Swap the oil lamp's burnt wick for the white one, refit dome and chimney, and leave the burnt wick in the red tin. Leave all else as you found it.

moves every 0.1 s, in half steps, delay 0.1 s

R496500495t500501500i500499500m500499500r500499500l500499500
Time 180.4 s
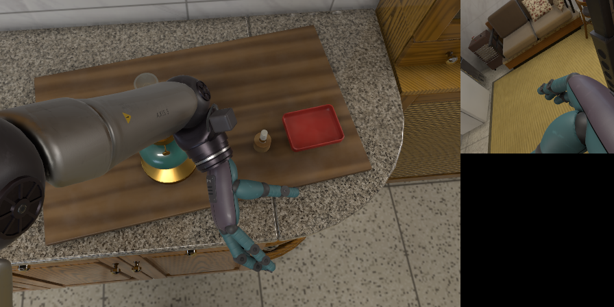C567 R523647278586543474464516408096t515488623i521606624m504606625r487607622l472604602e457560261

R490500497500496500500t500504501i500498501r500496500l500497501
R479496495500488500500t500517504i500491503m500495501l500498501
R469494497498478501500t500502501i500498501m500497500
R465492503496466500500
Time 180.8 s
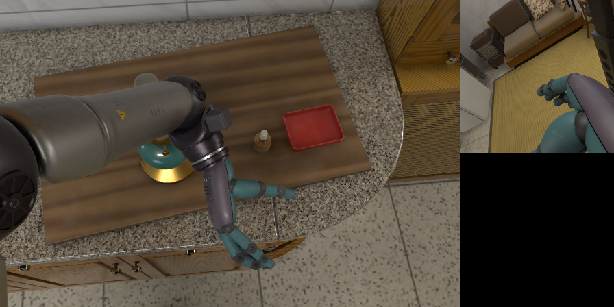C567 R521647279587543476467516407091t515496625i521601626m504604626r488603622l472602603e456559261

R469494510494456500500
R474496516494450500500l500499501
R477496519494448500500
R480498520494448500500l500500501
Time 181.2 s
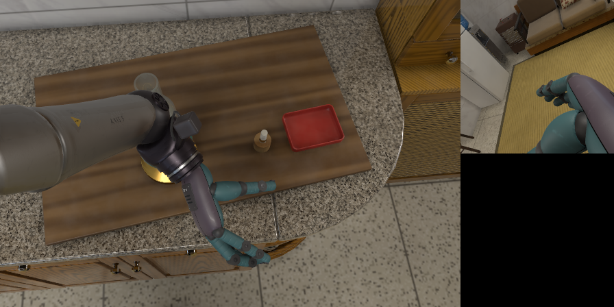C567 R517646281590543496490513401096t515492624i521602625m504603625r488603622l472602604e450554258

R481498522494448500500
R481498524494450500500
R480498525494450500500
R478500527494448500500
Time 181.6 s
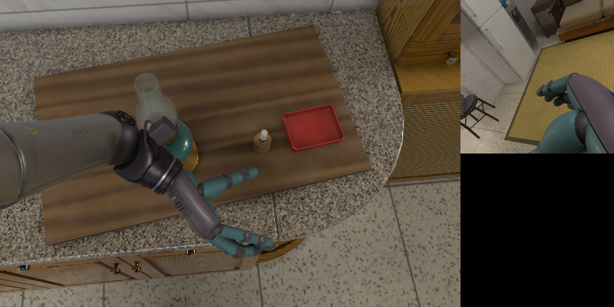C567 R514645287588543521519509402096t515492624i521602625m504603625r488603622l472600604e445550254

R476500528494448500500
R475502529494448500500
R472502528494448500500
R468504529494448500500
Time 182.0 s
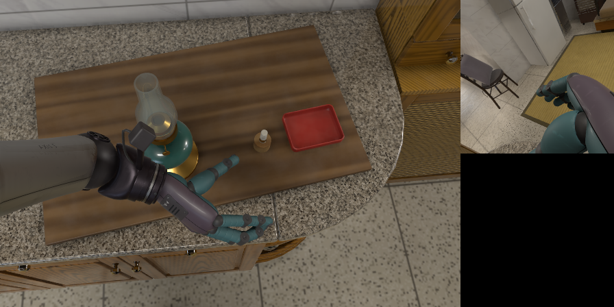C567 R510646293579544543546505411096t515492624i521602625m504603625r488603622l472600604e442547251

R466504530494448500500
R465504531494448500500
R462504529494448500500e499498498
R458506529494450500500
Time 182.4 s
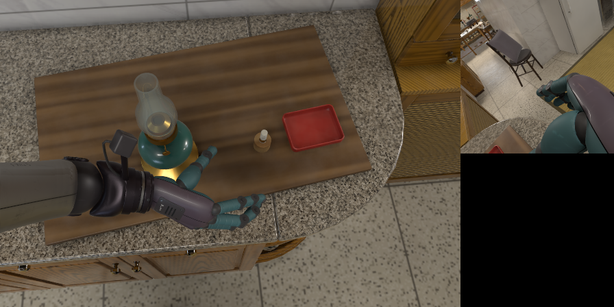C567 R504646299563546562569503428096t515492624i521602625m504603625r488603622l472600604e439544248

R456508530494450500500
R453508529494448500500
R451508527494448500500
R448510526494448500500
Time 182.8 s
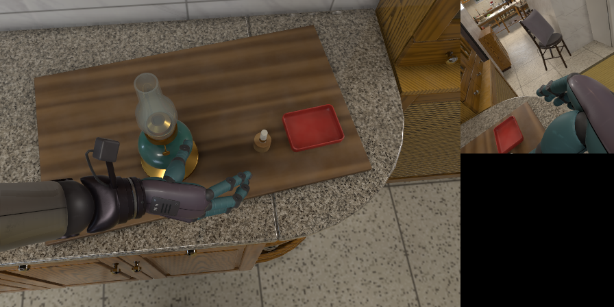C567 R497647305543549576587500451096t515492624i521602625m504603625r488603622l472600604e438542246

R444512528494448500500
R442512527494448502500
R439514525494448500500
R435516525494448500500
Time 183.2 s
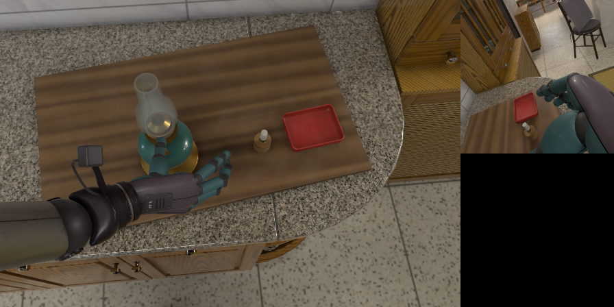C567 R487649311519552583597500477096t515492624i521602625m504603625r488603622l472600604e438541244

R435518525494452500500e520512514
R435520525494456500500
R440522523496464501500
R450522521496474501500
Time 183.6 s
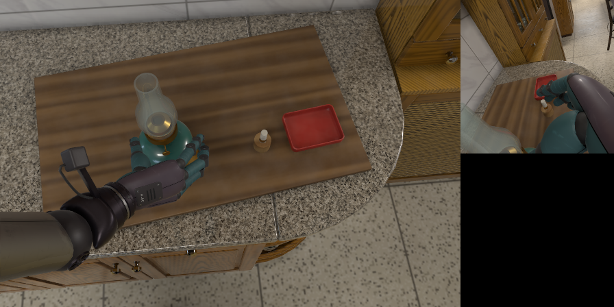C567 R476652316497555583600499504096t515492624i521602625m504603625r488603622l472600604e441541244

R465516515498484501500
R479510508
R489506500500496500500
R497502497
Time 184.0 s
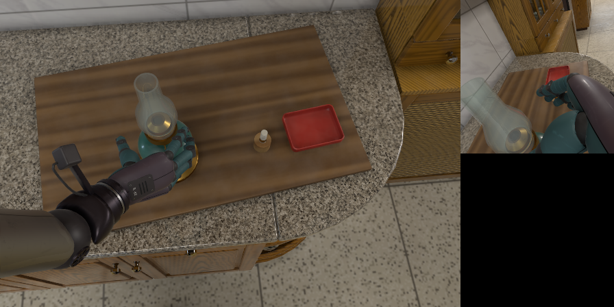C567 R471654319489556582599500513096t515492624i521602625m504603625r488603622l472600604e441543246

hold
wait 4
R497502493
hold
hold
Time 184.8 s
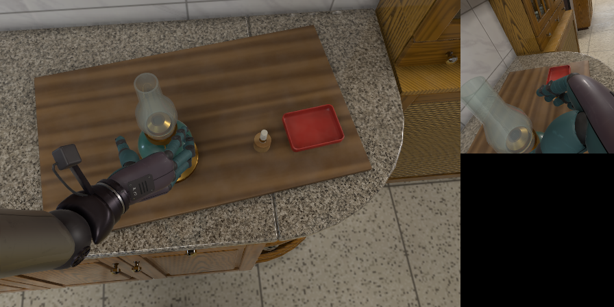C567 R471654318489556582599500513096t515492624i521602625m504603625r488603622l472600604e441543246

hold
hold
R500506511t500504500i500497500m500495500r500496500l500498501
R501512530
R501520547i500496500
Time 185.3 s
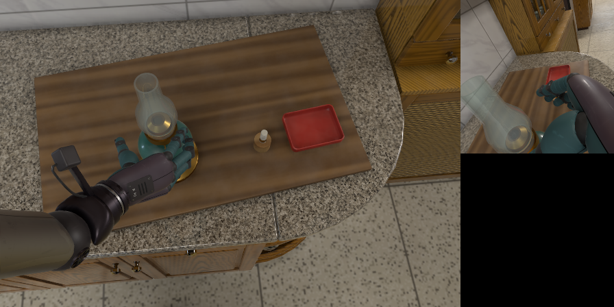C567 R471654318489556582599500513094t515492624i521601626m504602625r488602622l472600605e441543246

R500526556500502500500t500507501i500497500
R496528557t500501500i500499500
R493528554t500499500
R493526543
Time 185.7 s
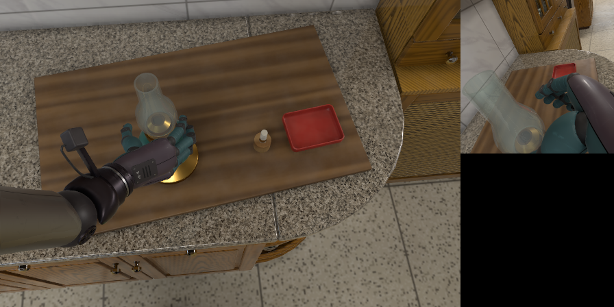C567 R471658327489556582599500513084t515499625i521597626m504598625r488599622l472597606e441547252

R494522534
R494514519
hold
hold
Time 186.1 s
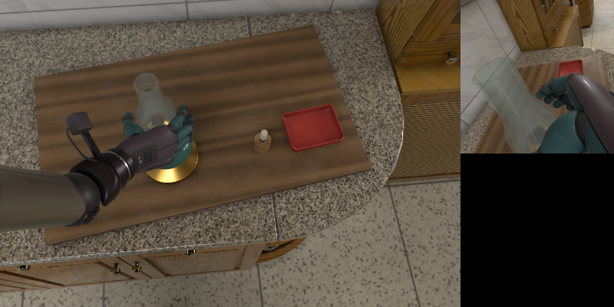C567 R470662334490556582599500512087t515495624i521597626m504598625r488599622l472597606e440551256

R499502498
hold
hold
R499500496t500506500i500495500m500494500r500494500l500494502
Rt500512500i500489500m500488500r500488500l500489503
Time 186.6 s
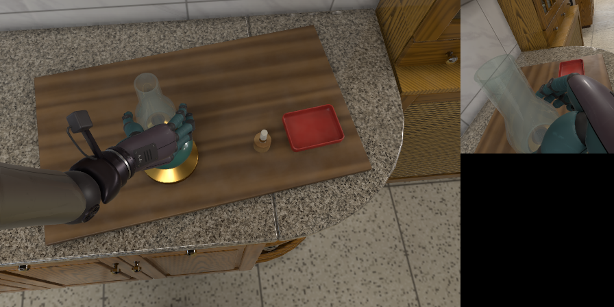C567 R470662335490556582599500512087t515495624i521597626m504598625r488599622l472597606e440552257

Rt500512500i500489500m500488500r500488500l500488503
Rt500511500i500490500m500488500r500488500l500490500
Rt500503500i500501500m500499500r500496500l499502499
Rt500512500i500497500m500498499r500499500
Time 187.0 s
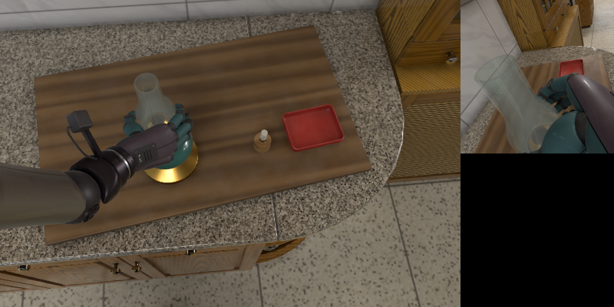C567 R470662335490556582599500512070t515503624i521588626m504588626r487586622l473581611e439552257

Rt501521499i500493500m500496499r500499500
Rt501524499i499490500m500494499r500498500
R500498496t501523499i499488500m500491500l500499500
R500482496t501523498l500498500
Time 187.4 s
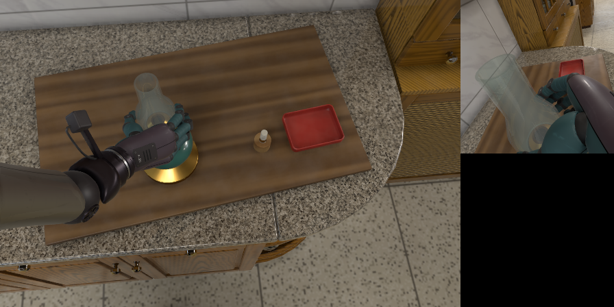C567 R470662335490556582599500513068t515506624i521588626m504589625r487587622l472586610e439552257

R500462496m500491499
R499438496
R495426493e499462458
R478424481500496500500
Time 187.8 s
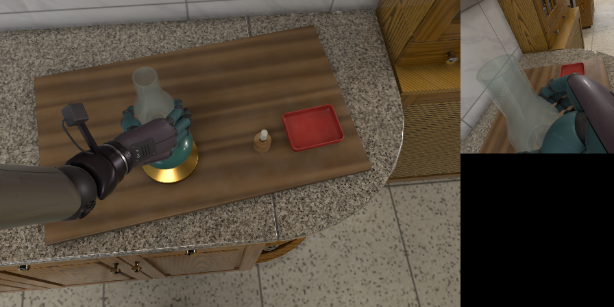C567 R470656335490556582599500512068t515506624i521588626m503589625r487587622l472584610e439548253

R456434468500490500500
R425460454500482500500
R400492440500478500500
R387526434500474500500
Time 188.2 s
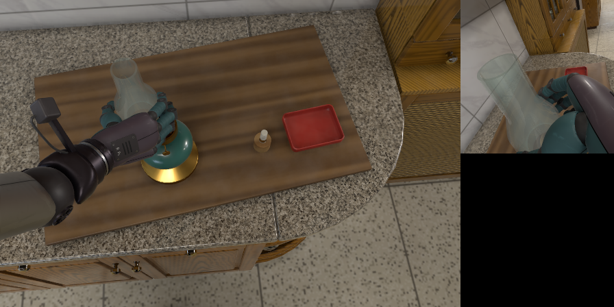C567 R462646330485556581598500518068t515506624i521588626m503589625r487587622l472584610e437540242

R386552432500476500500
R395578437502476499500
R406598444500480500500t499523498r501497500
R419616451500482500500e473598615
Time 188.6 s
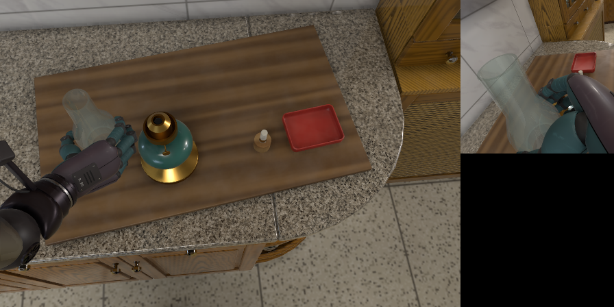C567 R444654320474556579595500531068t515506624i521588626m503589625r487587622l472584610e433541244

R433628459500486500500e473620620
R449636468501488502500e475638619
R463640476501492502500e475648608
R476634481500494500500e481644591
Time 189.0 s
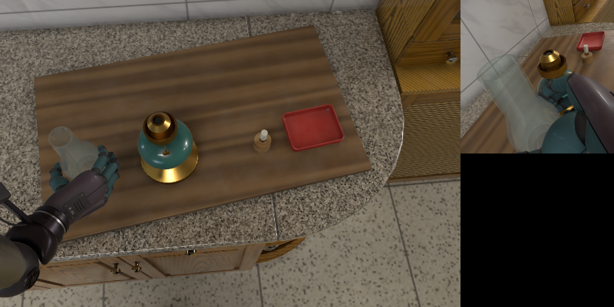C567 R434675315468556576592500539068t515506624i521588626m503589625r487587622l472584610e428558262

R484622487500496500500e488632571
R492602490e493608550
R497580493e500584534
R500556494
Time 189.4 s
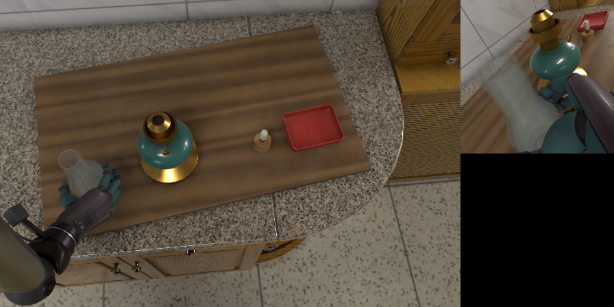C567 R431693313466556576591500541068t515506624i521588626m503589625r487587622l472584610e424580275

R499538496
R499522496
hold
hold
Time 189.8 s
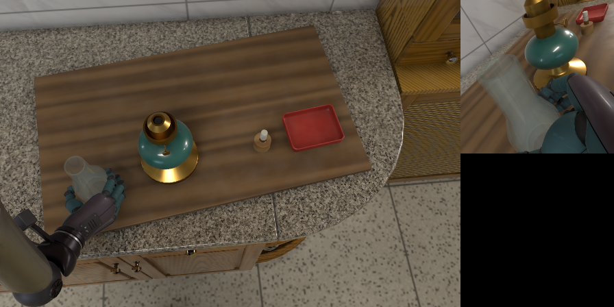C567 R431699313466556576591500541068t515506624i521588626m503589625r487587622l472584610e423588277

hold
R499504496
hold
Rt500517499i500491500m501493500r500498500
R499502496t500506500i500497500m500498500r500499500
R499500496t500499500i500501500m500501500r500501500l500501500
R499496496t500497500i500503500m499503500r500504500l500504500
R500492494t500496500i500505500m500505500r500506500l500505500
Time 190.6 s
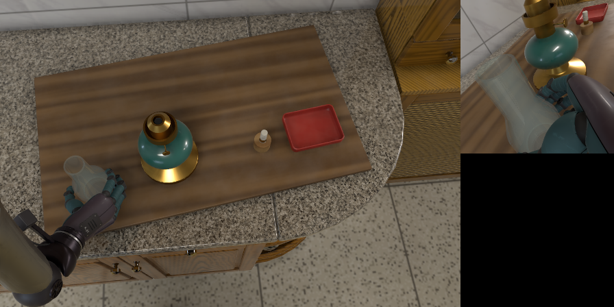C567 R431699313466556576591500541071t515503624i521589626m504590625r487587622l472585610e423588277

R506480481t500486499i500514499m500514500r500515500l500514495
R514466463t500488500i500511500m500511500
R523448442t500492500m500507500l501508496e521456488
R531432428t500499500l500506497e524442480
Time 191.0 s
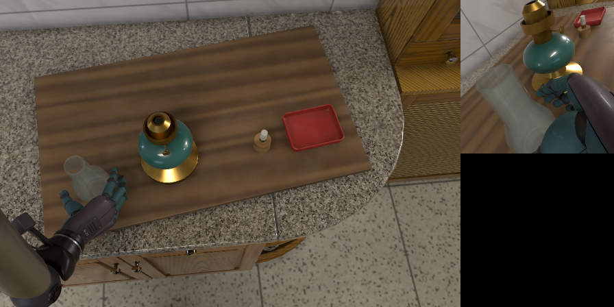C567 R433695310466556576591500541096t515491624i521603625m504602625r487602622l472596606e423586277

R537408435500504500500e531410464
R544390451500506500500e538378443
R554380479497510499500e545352416
R568382504497514499500l499503499e553346397
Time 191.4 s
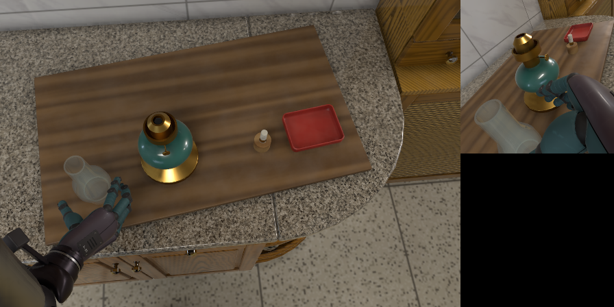C567 R439680301468556576592500539096t515491624i521602626m504602625r487603622l473599605e427573272

R582392531495520498500e551358386
R591406549495524498500
R597422568493526498500
R597440581493526498500
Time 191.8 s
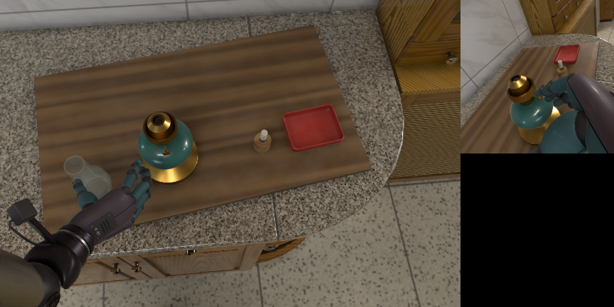C567 R453664306477559577596500529096t515491624i521602626m504602625r487603622l472602604e434550255

R590464585493526498500
R578486582493522498500
R555508565495516498500
R532520545497510499500
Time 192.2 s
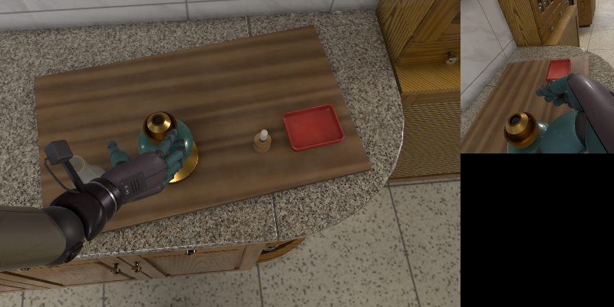C567 R468658320487562577599500516096t515491624i521602626m504602625r487603622l472602604e437544247

R516520524
hold
hold
hold
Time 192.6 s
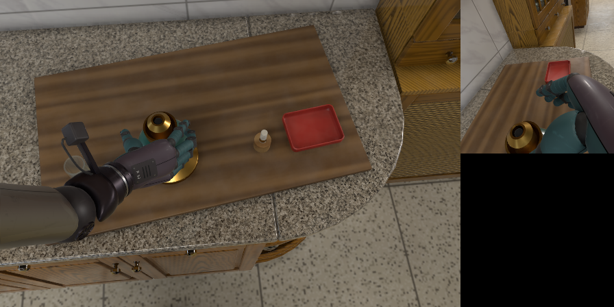C567 R471660325490563577599500513096t515491624i521602626m504602625r487603622l472602604e437547251

hold
Ri499500500m500499500
Ri498501500m500485499r500493501l500498501
Rt500498500i496503499m501457485r500463494l501482505
Rt500497499i495503498m502445461r502443472l506450497
Rt500497499i496504498m502459453r503448448l508439471
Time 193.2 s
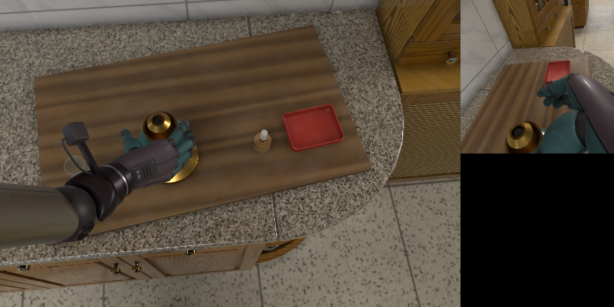C567 R471661325490563577599500513088t515491624i519602625m504585623r487592622l472597606e437547251

Rm502482464l505458454
Rl503484461
Rm500499495l500501481
Rr500500495l501501493
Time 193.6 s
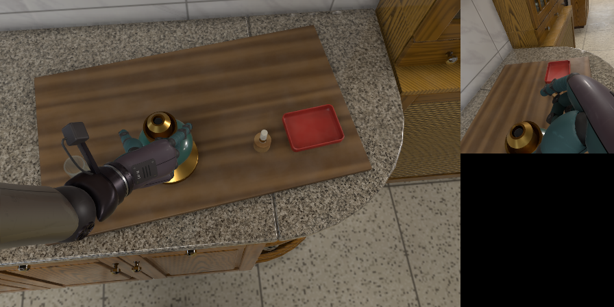C567 R471661325490563577599500513072t515488623i515606623m506543576r490540572l478538567e437547251

hold
hold
hold
Rr500500499
R499502498t500511501i500490502
